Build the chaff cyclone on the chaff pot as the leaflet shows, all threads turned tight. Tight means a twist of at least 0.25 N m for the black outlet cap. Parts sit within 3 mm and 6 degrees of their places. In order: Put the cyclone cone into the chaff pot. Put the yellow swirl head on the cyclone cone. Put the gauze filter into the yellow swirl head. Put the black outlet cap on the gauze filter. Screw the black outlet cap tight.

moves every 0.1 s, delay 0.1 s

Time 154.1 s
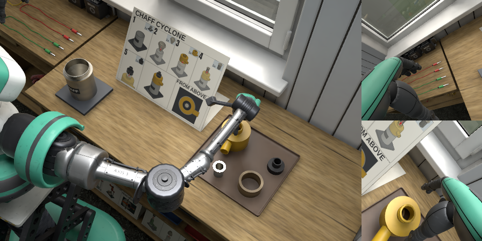C555 R549782451500600500525500597096t515488623i523605624m507606626r490540566l479539559e492731363 L360733530500600500455500411096t515512623i521394624m504394625r487393622l472396602e273721489

hold
R499509501t500504501i500497501m500498500
R498518502t500510502i500491501m500492500
R498521502t500514502i500488501m500489500
R499519501t500512501i501490500m500489500
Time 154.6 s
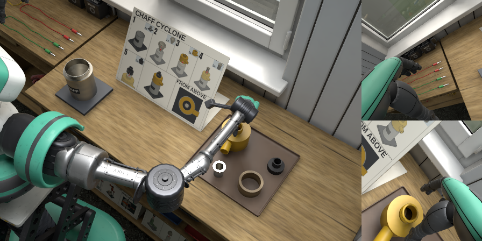C555 R548787452500600500525500597086t515496625i523596626m507599626r490540566l479539559e492732363 L360733530500600500455500411096t515512623i521394624m504394625r487393622l472396602e273721489

R500516500t500507500i501491500m500489500
R500514500i500497499m500490499
R500513500t500502498i500497500m500495500
R500513500t500500499i500497500m500497500
R500509500t500503500
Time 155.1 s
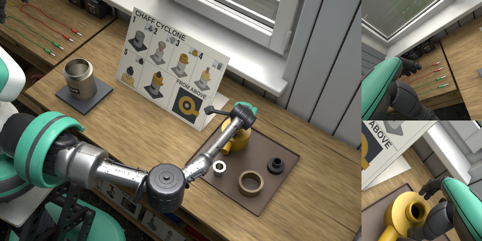C555 R548795452500600500525500597067t515505624i524588626m507586625r490540566l479539559e492733364 L360733530500600500455500411096t515512623i521394624m504394625r487393622l472396602e273721489

Rt500503500i500499500m500498500
Rt500513500i499495500m500493499r500500498l500500498
Rt500501500i500500499m500499500r500500501l500499500
Rt500499500m500502500r500500501l500500501
Rt500502500i500497500m500496500r500500501l500500501
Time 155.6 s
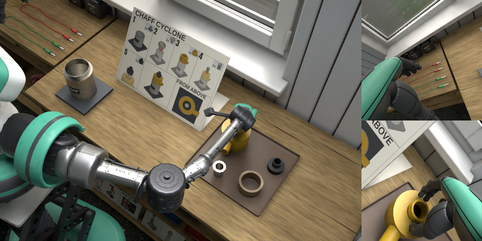C555 R548796452500600500525500597059t515510625i524585625m507583625r490540566l479539559e492734364 L360733530500600500455500411096t515512623i521394624m504394625r487393622l472396602e273721489

Rt500510500i500490501m500488500
Rt500511500i500487501
Rt500511500i500488500m500489500
Rt500501499i500499499m500498499
Rt501514497i499495498m499493497r500500498l501500498
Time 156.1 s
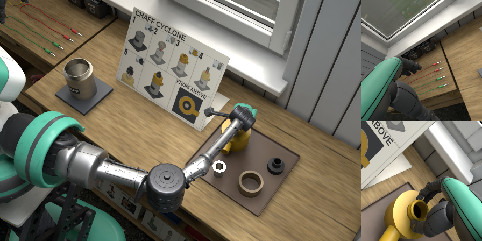C555 R548796452500600500525500597040t515518625i524573625m507573626r490540566l478539559e492734364 L360733530500600500455500411096t515512623i521394624m504394625r487393622l472396602e273721489

Rt502525493i499491497m499489495r500500497
Rt502528493i499488498m499487496r500500497l501500497
R500498500t502525493i499490498r500500497
R500497500t502523494r500500497l501500497
R500491500r500500497
R500481500t501523494i499489498r500500497l500500498
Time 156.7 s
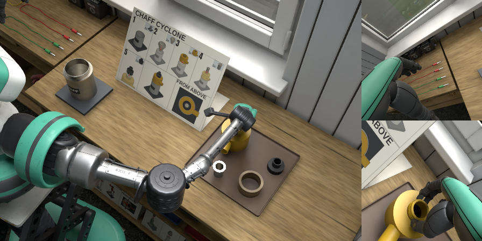C555 R548796452500600500525500597037t516521624i524573625m505573625r490540561l479539555e492733364 L360733530500600500455500411096t515512623i521394624m504394625r487393622l472396602e273721489

R499466499r500500497l500500498
R498451499t501525493l500501498
R491441497500498500500t501529491i498487497m500485495r500501498
R479440495500495500500t502532489i498485496m500483494l500501499
R467445492500493500500t502534488i498484495m500482493l500501499
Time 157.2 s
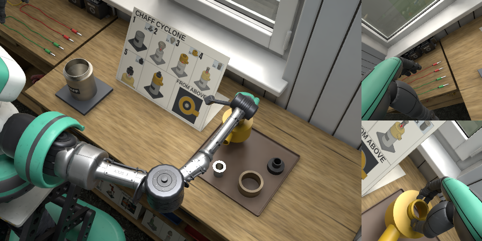C555 R546775451501600500523500597037t515521624i524573625m505573625r490540558l479540552e491729360 L360733530500600500455500411096t515512623i521394624m504394625r487393622l472396602e273721489

R455452491500491500500r499501499
R447460494500488501500i498484496l500501499e491491480
R441468501499486501500e493496487
R438477510499484501500r500501499e498501495
R437486517499484501500
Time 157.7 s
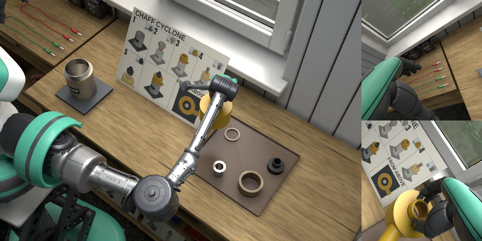C555 R522754450501600500505500600036t515521624i524573625m505573625r490541557l478542551e487725352 L360733529500600500455500411096t515512623i521394624m504394625r487393622l472396602e273721489

R437491523500483501500
R437496526500483501500
R438499529500483501500
R439501530500483501500
R440502531500483500500
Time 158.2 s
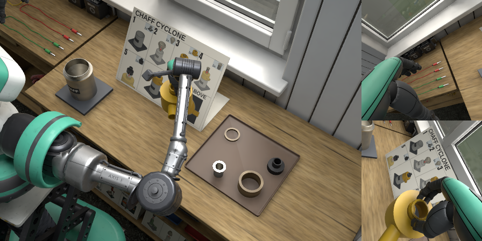C555 R490751462501600500476500597036t515521624i524573625m505573625r490542556l478542551e491728361 L360733530500600500455500411096t515512623i521394624m504394625r487393622l472396602e273721489

R440502531500483500500
R440501531500484501500
R440501531500484501500
R440501531501484500500e504510553
R440502530501483500500e499507556
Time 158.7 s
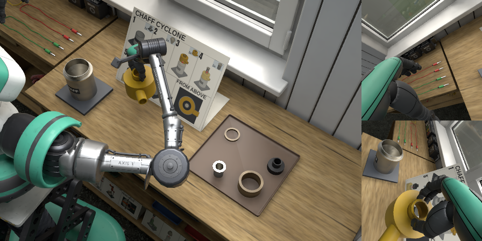C555 R460752477500600499449501586036t515521624i524573625m505573625r490542556l478542551e496734386 L360733530500600500455500411096t515512623i521394624m504394625r487393622l472396602e273721489

R440502530500483500500e495506557
R440501531500484501500
R440502531500484500500
R440501530501484500500
R442502529501484500500
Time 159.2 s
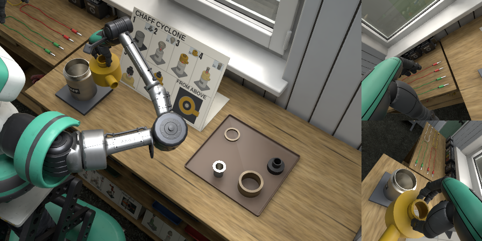C555 R430754493501600499426501568036t515521624i524573625m505573625r490542556l478542551e489737416 L360733530500600500455500411096t515512623i521394624m504394625r487393622l472396602e273721489

R445501528501485501500
R454501524500487501500e474497540
R467501517501491500500
R481500510501495500500
hold
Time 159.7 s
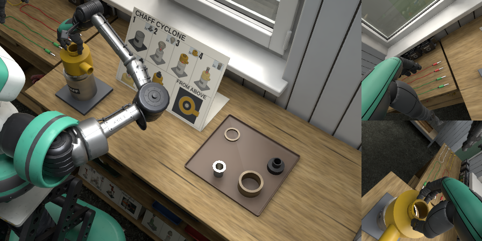C555 R407755505501600500413501550036t515521624i524573625m505573625r490542556l478542551e478736435 L360733530500600500455500411096t515512623i521394624m504394625r487393622l472396602e273721489

hold
hold
R500499500t501533488r500501499
R500500500
R500504500500498500500
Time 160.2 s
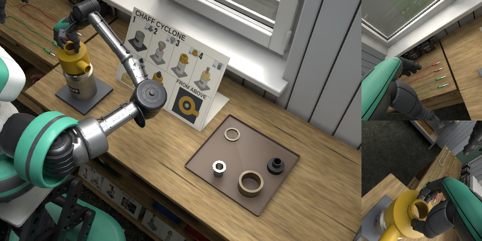C555 R406755505500600500413500549036t515521624i524573625m505573625r490542556l478542551e477736435 L360733530500600500455500411096t515512623i521394624m504394625r487393622l472396602e273721489

R500508499500496500500
R500511499
R500511499500498500500
R501512500
R500511500
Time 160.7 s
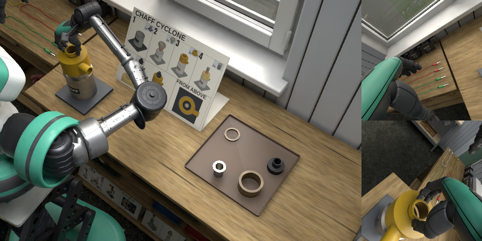C555 R406759505500600500411500546036t514521624i524572625m505573625r490543556l478542551e477739435 L360733530500600500455500411096t515512623i521394624m504394625r487393622l472396602e273721489

R500510500
R500508499
R500506499
hold
hold
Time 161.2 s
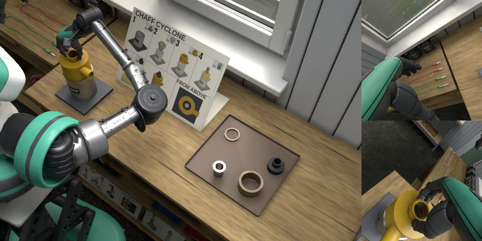C555 R406764505500600500411500546036t514521624i524572625m505573625r490543556l478542551e478741434 L360733530500600500455500411096t515512623i521394624m504394625r487393622l472396602e273721489

R500499500500500500500
hold
Rt504534488m501482493
hold
R500500500t503529492i498487497m500484495
Rt501513497i499494499m499493498
Rt499500500i500501500m499500500
Rt500499500m499501500
